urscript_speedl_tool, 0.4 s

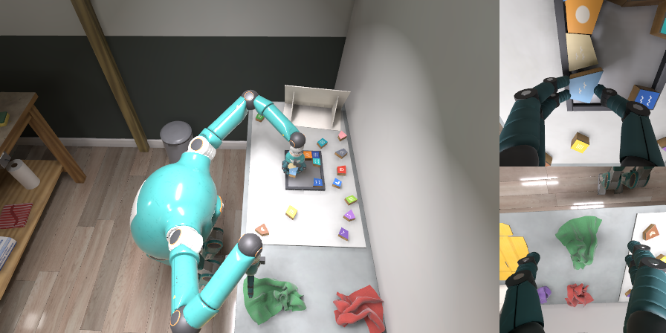R -20 1152 395, 0 100 0, 4 0 100, 126, tips 0 -75 146, 12 74 147, -12 74 147. L 188 1342 971, 0 100 0, 99 0 -11, 33, tips 0 25 145, 12 -26 146, -12 -24 146. Base. Camera 1412, -2 80 60, 100 2 0

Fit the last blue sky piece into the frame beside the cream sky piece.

speedl(in_tool([0.000, 0.000, 0.000, 0.00, 0.00, 0.00]), a=5) # right
rq_move(0) # right
set_thumb([0.000, 0.000, 0.000]) # right
set_index([0.000, 0.000, 0.000]) # right
set_middle([0.000, 0.000, 0.000]) # right
speedl(in_tool([-0.003, 0.015, 0.037, 0.53, 0.13, 0.00]), a=5) # left
rq_move(219) # left
set_thumb([0.000, 0.000, 0.000]) # left
set_index([0.000, 0.000, 0.000]) # left
set_middle([0.000, 0.000, 0.000]) # left
set_base([0.000, 0.000, 0.000])
